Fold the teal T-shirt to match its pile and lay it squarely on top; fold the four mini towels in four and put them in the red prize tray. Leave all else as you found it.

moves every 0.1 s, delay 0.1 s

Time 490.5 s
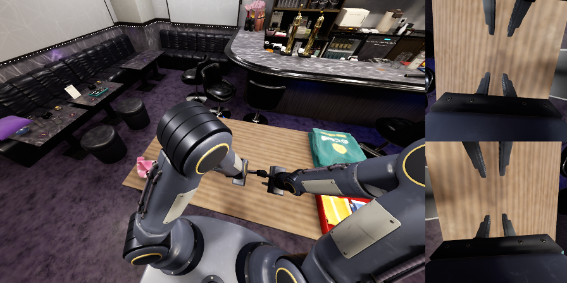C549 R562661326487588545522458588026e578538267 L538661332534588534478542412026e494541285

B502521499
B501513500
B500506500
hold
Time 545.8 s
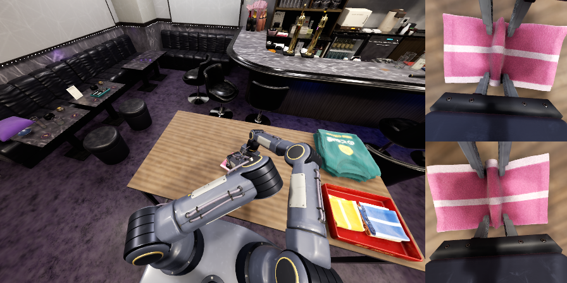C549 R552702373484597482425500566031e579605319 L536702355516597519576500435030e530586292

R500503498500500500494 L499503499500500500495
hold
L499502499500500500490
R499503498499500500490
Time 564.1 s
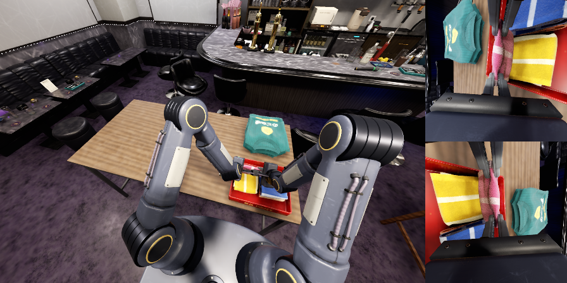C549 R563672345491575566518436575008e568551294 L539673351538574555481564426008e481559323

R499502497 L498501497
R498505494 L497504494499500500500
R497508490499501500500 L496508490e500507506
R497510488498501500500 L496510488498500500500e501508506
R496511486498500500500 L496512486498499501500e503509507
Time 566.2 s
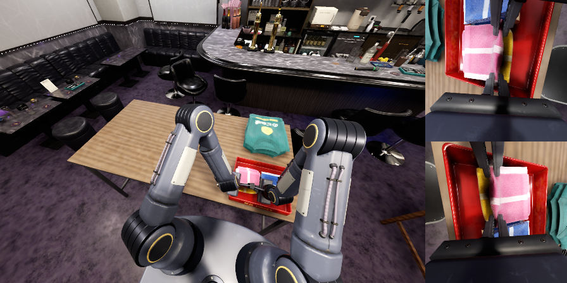C549 R558691327487588547522457588008e568562304 L535691332533588535479543412008e486569329

R499499498500500500510 L499499499500500500510
R499498497500500500518 L499499498500500500518
R499498496 L499498496
R499497496 L499497495
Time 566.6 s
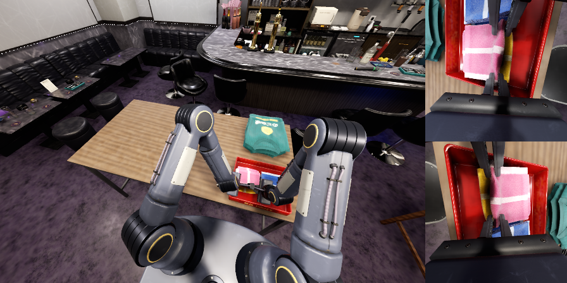C549 R558691326487587547522457587022e568562304 L534691332533588535479543412008e485569329

R498498495 L499497495
R498498495 L498498495
R498497493 L497497493
R498496491 L497496491e498499500
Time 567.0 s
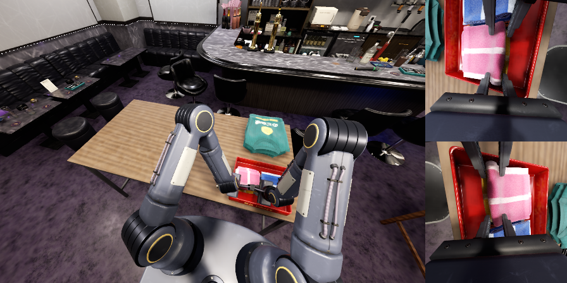C549 R557690324487588546522457588026e567561303 L534690330533588535479543412026e486568328

R497495489 L497495489e498498499
R497493489 L497494489e499496498
R497490490 L498490490
R497487492 L498487491
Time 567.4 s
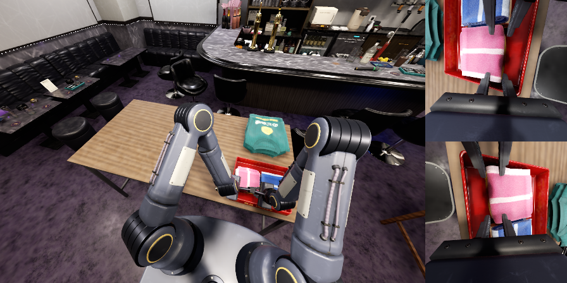C549 R557688320487588546522457588026e567559302 L533688326533588535479543412026e485567327

R498481494 L498481494
R499475497 L499475497
R500469502 L500469503
R502466507 L501466507e484467472
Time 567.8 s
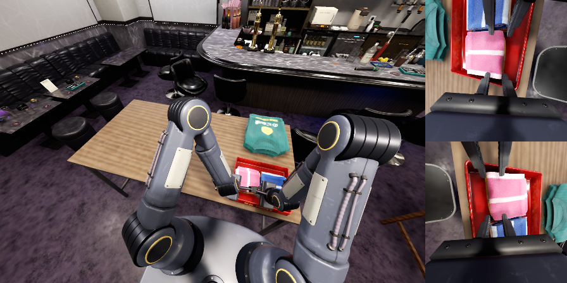C549 R556680319487588547522457588026e567552294 L533679325533588535479543412026e483559322

R503463512 L503463512e483467468
R504464515 L504464515e486470467
R503470515 L504470515e491477472
R503477513 L503478512
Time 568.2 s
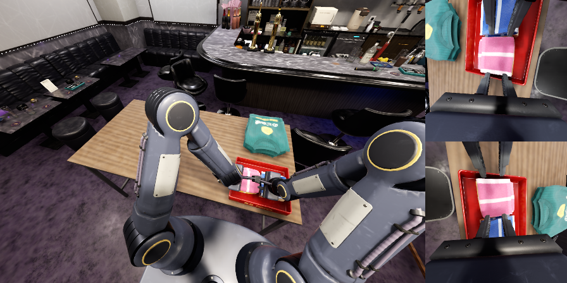C549 R558665324487588546522457588026e572540276 L534665330533588535479543412026e477546310

R501488508 L501488507
hold
hold
L500500499500500500500
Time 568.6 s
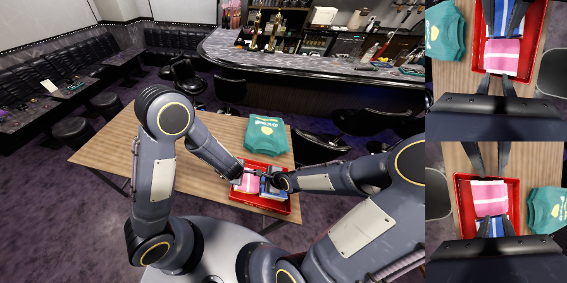C549 R558661327487588546522457588026e574538270 L535661333533588535479543412026e475542304

hold
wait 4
R499500499
hold
hold
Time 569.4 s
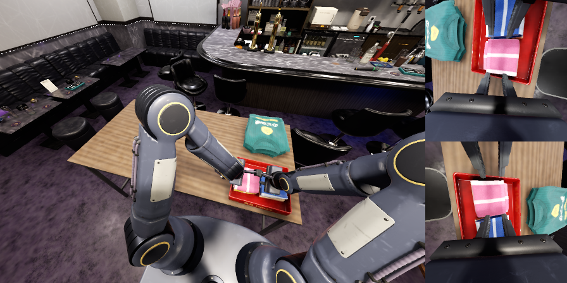C549 R558661327487588546522457588026e574538270 L535661333533588534479543412026e476542304

hold
R504497497499502500503 L493497500499497500503
R509495494498504501510 L486495502497494500509
R515492491497507501500 L479493504496490499500
R520491489496509501516 L474492505495487499516
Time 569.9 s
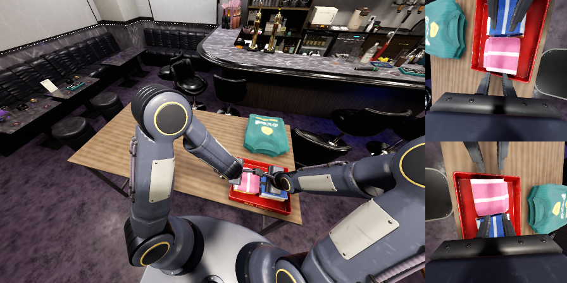C549 R560661326488588546524458588026e576538268 L532660333532588534482541410026e474541303

R522490489495510501500 L471491505495485500500
R523490489495510502511 L470490505495485500506
R523490489495511502500 L470491505494485500500
R523491488495511501507 L470491504494485500507
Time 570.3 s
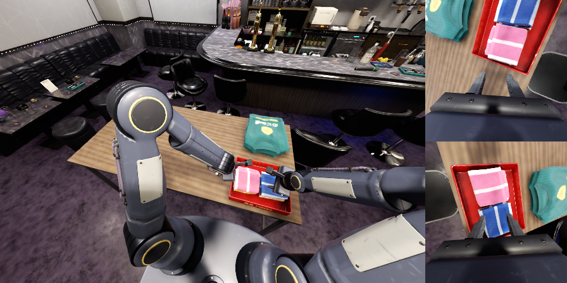C549 R569657322491591541537464586048e581536258 L521657336526591534501535406048e464539302

R522490489495510501500 L471491504494485499500
R522490488495510501506 L471490505495486499506
R522490488495510501500 L470490505494486500500
R523490488495510501506 L471490504494485500507
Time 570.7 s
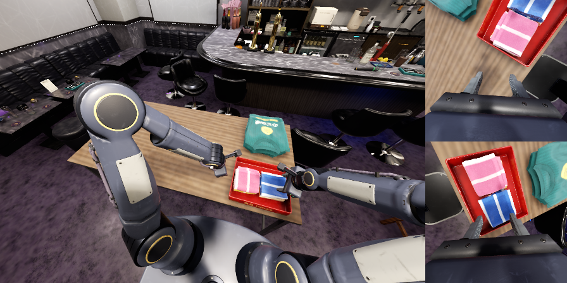C549 R578653317495593536550471582061e583535250 L510653338520593531521526406061e452538300

R523490489495510501500 L471491505494485500500
R523490488495510501507 L471491505495485500506e475501493
R522490488495510501500 L470490504495485500500e472503494
R522490488495510501506 L471490504494485499506e472504494
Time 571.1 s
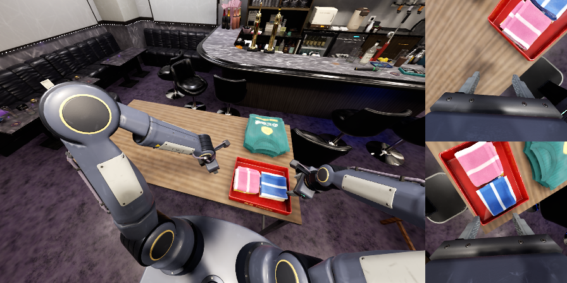C549 R588649313498596529562478576074e583535244 L498649340514595526541519411074e442537297

R523490488495511501500 L471490505494485499500e473504493
R522490488496510501507 L472491505495486500507e476505493
R522490488496510501500 L471490504495486500500e478504492
R522490488495510501503 L472490504494485500503e480504492
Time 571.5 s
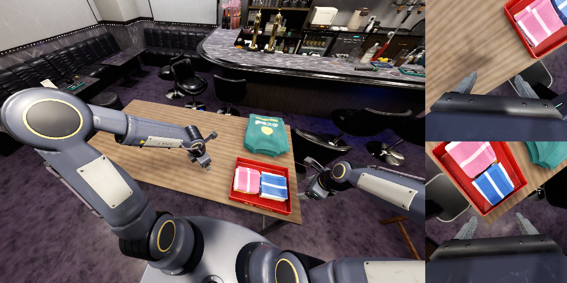C549 R597645308500597523572484567087e583535239 L486645342510597521559511420087e431539294

R518492490496508501500 L476492503495488500500e484503494
R513494493497506501500 L483495502497491500500e489503495
R507496496 L490496501499495500500
hold
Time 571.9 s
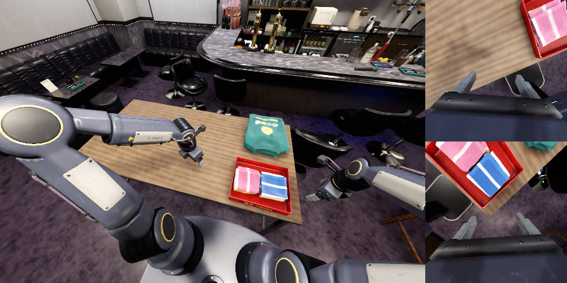C549 R605642305501598518580489559090e583535238 L477642344507598516571506430090e424540291

R500499499500500500500
hold
R499500499
hold
L500500498
hold
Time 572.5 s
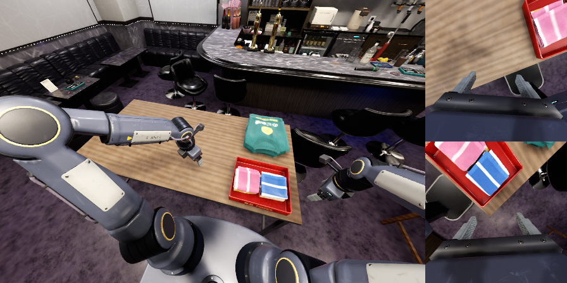C549 R605642304501599517581489558090e583535238 L476642344507598516573506432090e424540291

L500500499
hold
hold
hold
hold
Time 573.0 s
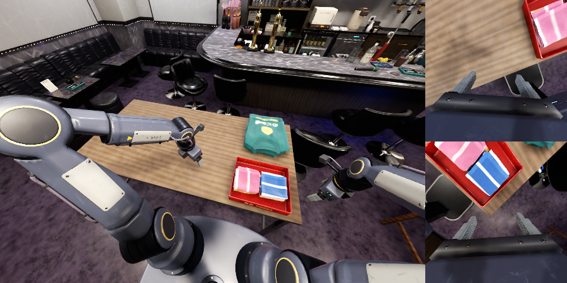C549 R605642304501599517580489558090e583535238 L476642344507598516573506432090e424540291

hold
hold
hold
hold
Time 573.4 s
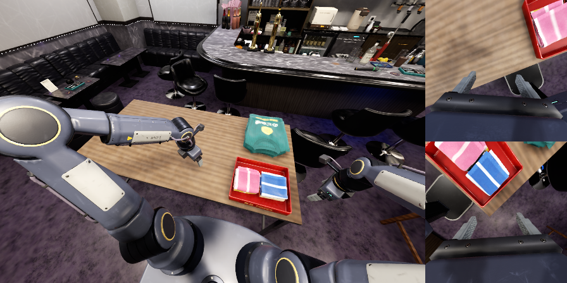C549 R605642304501599517580489558090e583535238 L476642344507598516573506432090e424540291

hold
hold
hold
hold
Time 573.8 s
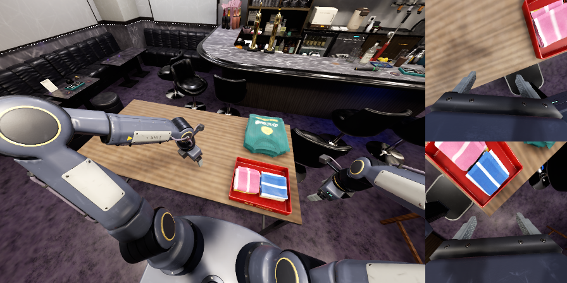C549 R605642304501599517580489558090e583535238 L476642344507598516573506432090e424540291

done
